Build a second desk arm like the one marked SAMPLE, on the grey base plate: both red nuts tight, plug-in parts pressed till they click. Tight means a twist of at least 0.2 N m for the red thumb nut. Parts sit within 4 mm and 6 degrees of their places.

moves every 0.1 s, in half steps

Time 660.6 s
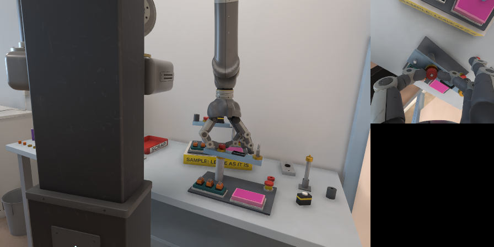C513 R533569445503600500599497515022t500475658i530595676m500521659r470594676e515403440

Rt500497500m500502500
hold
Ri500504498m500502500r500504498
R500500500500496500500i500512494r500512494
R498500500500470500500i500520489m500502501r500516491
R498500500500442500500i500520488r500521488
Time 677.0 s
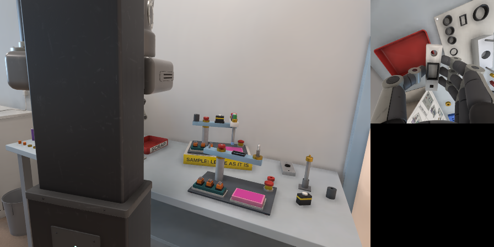C513 R436573521499600500423499436028t500474674i530526678m500526677r470526678e460416481

R600466434498526500500
R600468432498524500500
R600470432498524500500
R599470430498524500500
R599470430498524500500
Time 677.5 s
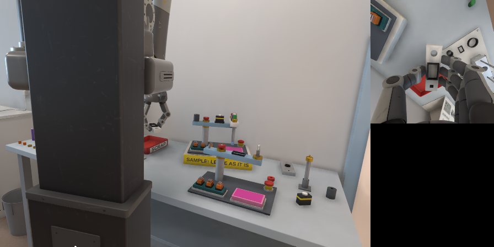C513 R467563500498600500409498459028t500474674i530526678m500526677r470526678e475403468

R597470430498522500500
R597472428498522498500
R597474426498522498500
R594474424498520500500
R596472422498520500500
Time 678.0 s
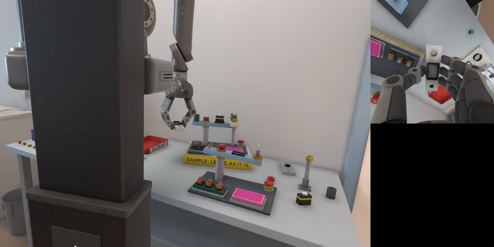C513 R494555479498600500402498479028t500474674i530526678m500526677r470526678e492394449

R594474423498522500500
R590476421500522500500
R589476419500522498500
R591474417498522498500e516484428
R589476415498524500500e514488430
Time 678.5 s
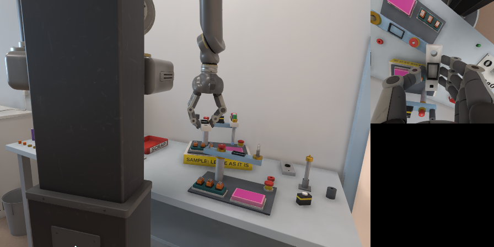C513 R520548456498600500400498500028t500474674i530526678m500526677r470526678e501388427

R586478414498524500500
R586480412498524498500
R584480410498526498500
R582484410498530500500
R583494408498534500500
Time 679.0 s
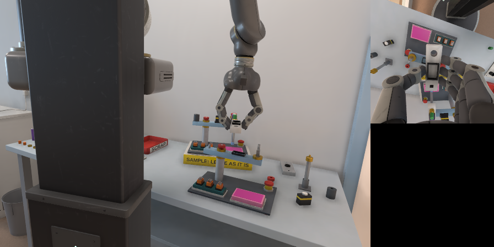C513 R541544434497600500403497524028t500474674i530526678m500526677r470526678e505387409

R580506413498536498500
R556526439500530498500
R529544467500518500500
R512536486498508498500
R502520498
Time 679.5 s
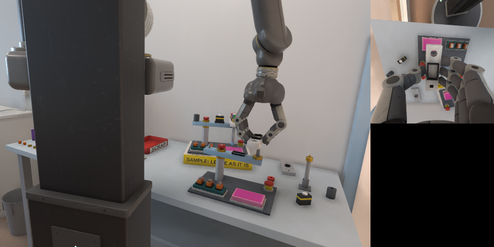C513 R555551419497600500411497545028t500474674i530526678m500526677r470526678e516393403

R498508502
hold
hold
R500500500
hold
hold
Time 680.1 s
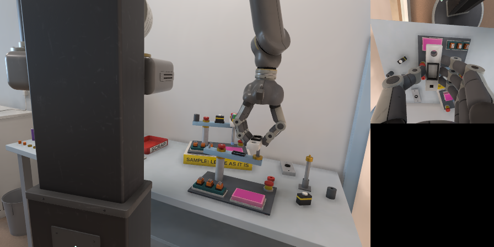C513 R554552419498600500411498545028t500474674i530526678m500526677r470526678e516394404

hold
R500500502
R503502506502500500500
R503506506
R502508502
R502508500
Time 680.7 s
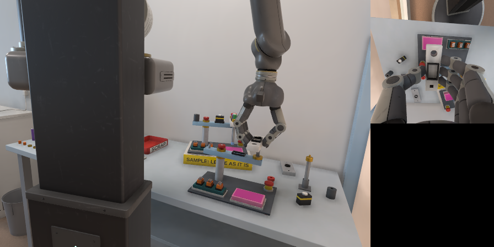C513 R555553420498600501411498545028t500474674i530526678m500526677r470526678e518395404

R500510500
R498510500
R500510500
R500510500
R498512500
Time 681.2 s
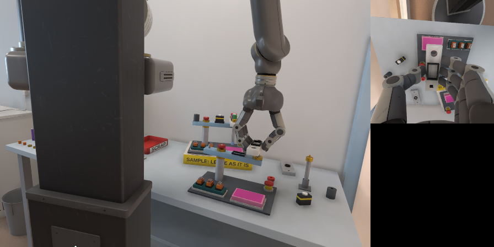C513 R555557420498600501411498545028t500474674i530526678m500526677r470526678e520396404

R500510500
R500510500
R498510500
R500510500
R500510500
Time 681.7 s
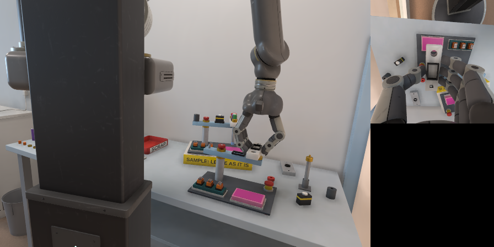C513 R555559420498600501411498545028t500474674i530526678m500526677r470526678e523399405

R498510500
R498512500
R498512500
R498510500m500492498
R498510500
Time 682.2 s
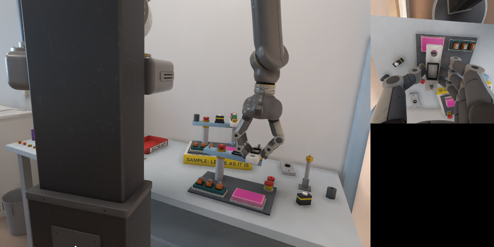C513 R555563420498600501411498545028t500474675i530526678m500526677r470525678e525401406

R498510500
R500512500
R500510502
R500506502
R498504500
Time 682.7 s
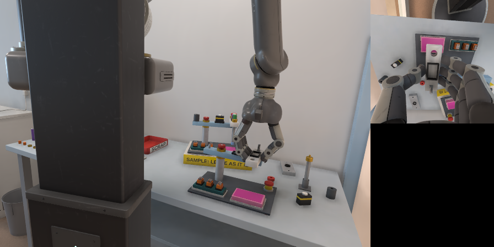C513 R555565420498600501411498545028t500474675i530526678m500526678r470525678e527403407

hold
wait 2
Rt500509497i500495498m500496499r500495498
R500498500t500501500i500499500m500499500r500499500
Rt500499500i500502500m500502500r500502500
R500496500t500498500i500503500m500503500r500503500
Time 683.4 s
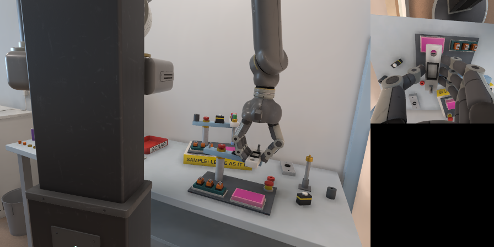C513 R555565420498600501411498545032t500472675i530528678m500527678r470527678e527403407

R500488500t500497500i500504500m500504500r500504500
R500480500t500494500i500505500m500505500r500505500
R500472500t500494500r500505500
R500468500m500503500
R500480500
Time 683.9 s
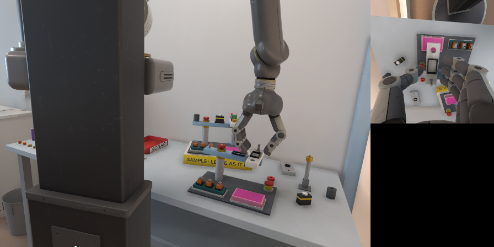C513 R555559420498600501411498545043t500466675i530533678m500533678r470533678e522398405

R498494500500500502500
hold
Rt500499500
Rt500499501i500501500m500501500r500501501
R500500500t500491504i500514503m500509503r500514503
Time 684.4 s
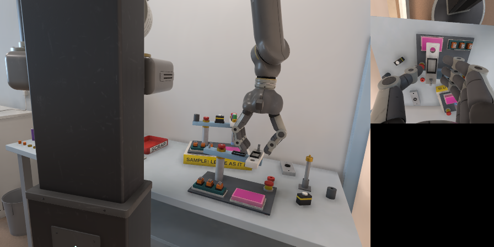C513 R555559420497600501411497545045t500465675i530533678m500533678r470533678e522398404

Rt500474506i500542503m500527505r500542503
Rt500454503i500565494m500542503r500564494
Rt500453498i500572479m500542498r500572479
Rt500464495i500551477m500532495r500551477
Rt500482495i500524486m500518496
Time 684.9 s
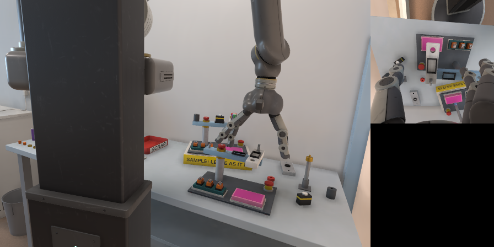C513 R555559420497600501411497545149t500413678i530617663m500585680r470617663e522398404

Rt500491497i500511491r500511491
Ri500506495r500506496
R500496500t500501499m500496500
R498468502t500511500m500488500
R491440508500506500500
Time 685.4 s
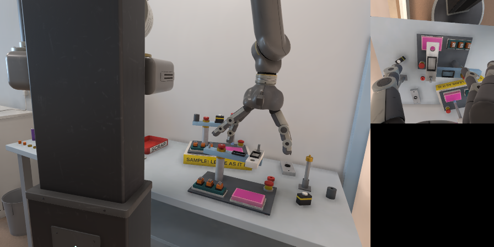C513 R555554421497600501411497545143t500415677i530625657m500582679r470625657e520396404

R469428532500530500500t500510499m500490499
R447432558500554500500t500508499m500490499
R431456579500562500500t500507499m500489499
R420482587500560502500t500506500m500488500
R418496588500552502500t500507499m500487500
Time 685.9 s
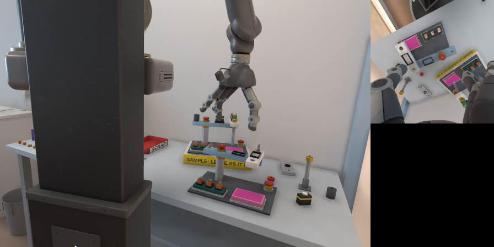C513 R537541439499600502445498583116t500426676i530625657m500565678r470625657e500385413

R420504585500546502500t500507500m500487501
R421508581500542502500t500508499m500488500
R422512579500536500500t500508500m500488500
R424512576502534500500t500509500m500488496
R423514572502534502500t500510500m500488490
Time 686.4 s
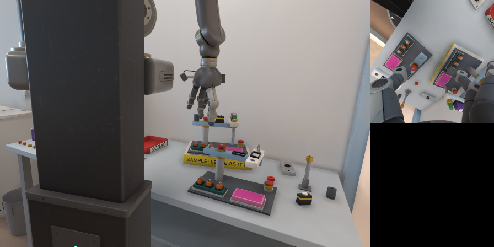C513 R515544462500600502480498598085t500437676i530625657m500546676r470625657e490384429

R421514571500532502500t500510500m500487484
R421514571500530502500t500510500m500489486
R419516569502530500500t500510500m500497493
R414516568502530500500t500511494m500497497e468512546
R413516568502530502500t500512490e475516543
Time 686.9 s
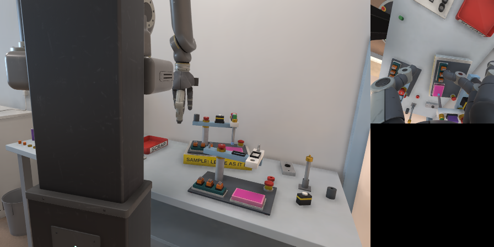C513 R492548481500600502510498599057t500452673i530625657m500533661r470625657e479387444

R413518568502532502500t500512485e471518546
R409520569500534500500t500512488m500498499e464522549
R402520568500534500500t500502499m500499500
R400522568502534502500t500500498
R400522566502534502500t500500497
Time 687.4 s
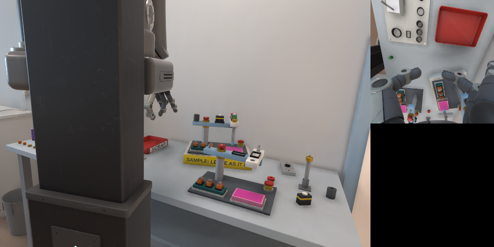C513 R465554500500600502542498591045t500463662i530625657m500531660r470625657e466394459

R400522564502536500500t500502495
R398524565502536500500t500503498
R398526565502536500500i500496503m500493497r500497503
R398526565500538500500t500498502i500498502m500500499r500499501
R397526563502538502500t500501500i500501500m500501500r500501500
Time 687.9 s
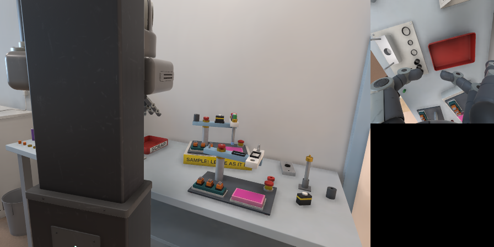C513 R436562519501600501572498569040t500465659i530623658m500529659r470623658e442405469

R397528563502538502500
R397528563502540500500r500501499
R399528562502542500500
R397530561502542500500
R399532560502544500500r500502498
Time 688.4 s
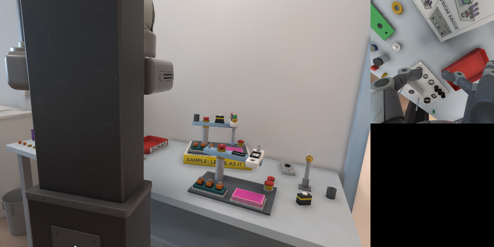C513 R407570536503600500594498534041t500466658i530624658m500531660r470622659e419422474

R399534560502548502500
R399534562502550502500r500503497
R399536562502552500500
R408538555502552500500
R421538546502552502500
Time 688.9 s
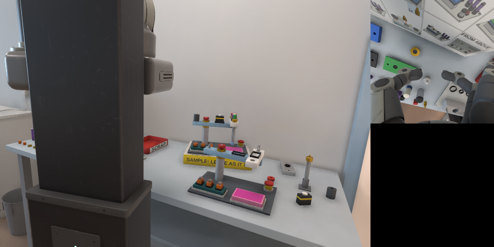C513 R380580552503600499599496484041t500466658i530624658m500531660r470622659e401449476

R432536542502550502500
R449538533502544502500
R466538524502534502500
R484528515502518502500
R499516506502506502500
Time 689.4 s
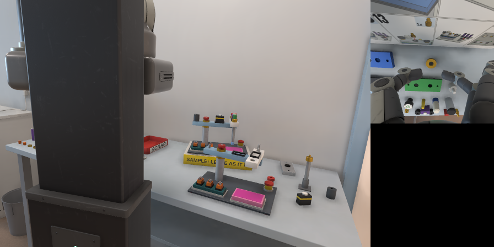C513 R369589558503600498589496454041t500466658i530624658m500531660r470622659e400473478

R503506504
R502502502
hold
hold
hold
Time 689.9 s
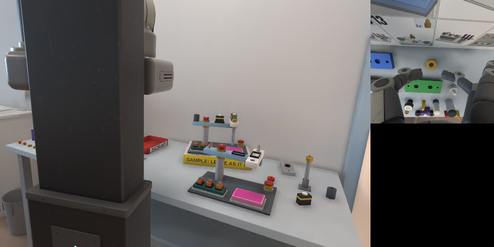C513 R369590559502600499589497454041t500466658i530624658m500531660r470622659e400474479

R500504500
R500520498
R502536498
R502542498
R502542500t500501499r500503498
